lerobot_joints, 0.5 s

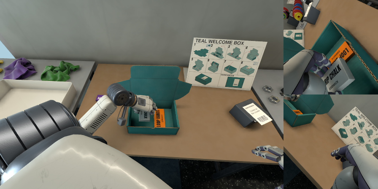R joints 18 66 -32 121 78 -44 -19, 458 -214 155, 13 17 -98, 58 79 21, 96, tips 15 -12 123, 21 106 124, 4 107 125, -13 107 121, -28 104 102. L joints -15 25 10 128 43 -76 -48, 405 280 80, 23 18 -96, -62 78 0, 50, tips 15 -15 124, 21 -80 125, 4 -81 125, -12 -76 121, -28 -77 110. Torso joints 741. Base. Head 40 50. Camera 109 49 669, 49 41 -77, 64 -77 0
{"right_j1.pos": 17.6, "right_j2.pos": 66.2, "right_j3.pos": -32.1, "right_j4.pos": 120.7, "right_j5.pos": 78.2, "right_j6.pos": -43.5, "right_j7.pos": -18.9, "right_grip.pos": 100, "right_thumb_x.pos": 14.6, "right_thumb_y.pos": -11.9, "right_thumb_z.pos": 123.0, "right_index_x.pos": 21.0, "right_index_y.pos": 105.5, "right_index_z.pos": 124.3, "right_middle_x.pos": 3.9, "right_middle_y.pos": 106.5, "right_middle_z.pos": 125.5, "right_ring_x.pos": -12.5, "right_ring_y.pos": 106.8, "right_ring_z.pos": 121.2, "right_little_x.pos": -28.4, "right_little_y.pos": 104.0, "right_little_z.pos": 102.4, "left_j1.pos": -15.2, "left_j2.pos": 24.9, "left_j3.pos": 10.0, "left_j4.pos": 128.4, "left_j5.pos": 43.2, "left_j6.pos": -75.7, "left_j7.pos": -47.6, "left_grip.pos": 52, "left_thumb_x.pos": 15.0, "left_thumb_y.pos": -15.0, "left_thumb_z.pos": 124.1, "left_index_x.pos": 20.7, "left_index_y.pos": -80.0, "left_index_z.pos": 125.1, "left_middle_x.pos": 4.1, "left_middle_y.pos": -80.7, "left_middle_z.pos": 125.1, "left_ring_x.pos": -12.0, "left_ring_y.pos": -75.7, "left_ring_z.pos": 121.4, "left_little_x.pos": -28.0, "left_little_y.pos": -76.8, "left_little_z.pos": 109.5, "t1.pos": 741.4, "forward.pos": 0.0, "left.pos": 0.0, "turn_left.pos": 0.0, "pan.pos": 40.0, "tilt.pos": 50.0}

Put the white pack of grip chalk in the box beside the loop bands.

{"right_j1.pos": 17.6, "right_j2.pos": 66.2, "right_j3.pos": -32.1, "right_j4.pos": 120.6, "right_j5.pos": 78.1, "right_j6.pos": -43.5, "right_j7.pos": -18.9, "right_grip.pos": 100, "right_thumb_x.pos": 14.7, "right_thumb_y.pos": -12.0, "right_thumb_z.pos": 123.3, "right_index_x.pos": 21.5, "right_index_y.pos": 106.0, "right_index_z.pos": 124.2, "right_middle_x.pos": 3.9, "right_middle_y.pos": 106.7, "right_middle_z.pos": 125.4, "right_ring_x.pos": -12.5, "right_ring_y.pos": 107.0, "right_ring_z.pos": 121.2, "right_little_x.pos": -28.0, "right_little_y.pos": 103.9, "right_little_z.pos": 103.0, "left_j1.pos": -18.0, "left_j2.pos": 22.3, "left_j3.pos": 7.8, "left_j4.pos": 121.6, "left_j5.pos": 41.4, "left_j6.pos": -67.5, "left_j7.pos": -53.4, "left_grip.pos": 37, "left_thumb_x.pos": 15.2, "left_thumb_y.pos": -27.1, "left_thumb_z.pos": 122.4, "left_index_x.pos": 21.0, "left_index_y.pos": -71.5, "left_index_z.pos": 124.4, "left_middle_x.pos": 4.1, "left_middle_y.pos": -77.3, "left_middle_z.pos": 124.8, "left_ring_x.pos": -12.6, "left_ring_y.pos": -75.3, "left_ring_z.pos": 121.1, "left_little_x.pos": -28.0, "left_little_y.pos": -76.6, "left_little_z.pos": 109.5, "t1.pos": 742.0, "forward.pos": -0.1, "left.pos": 0.1, "turn_left.pos": 0.0, "pan.pos": 39.9, "tilt.pos": 50.0}
